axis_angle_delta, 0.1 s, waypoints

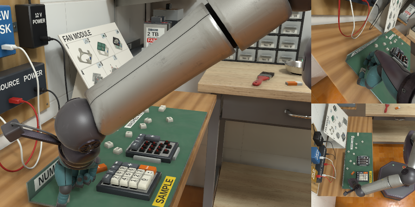R 521 384 10, 16 11 -98, 57 -82 0, 14, tips 18 27 106, 18 68 107, 6 43 74, -10 40 66, -22 39 60. Base. Camera 106 791 398, 44 -83 -33, -88 -47 1

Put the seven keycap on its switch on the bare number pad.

position: 0.1 0.1 -0.3; rotation: 0.89 -0.43 0.14 0.3; gripper: 1.4; thumb: 0.0 0.0 0.0; index: 0.0 0.0 0.0; middle: 0.0 0.0 -0.1; ring: 0.0 0.1 0.0; little: 0.0 0.0 -0.1
base: 0.0 0.0 0.0
